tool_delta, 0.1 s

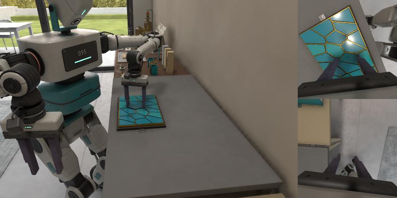R -279 427 428, 0 100 0, -100 0 -3, 55. L -72 532 984, 0 100 0, -98 0 20, 75. Base. Camera 568, 0 45 89, 100 0 0

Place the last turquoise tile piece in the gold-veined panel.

L500500499500500500515 B500500500
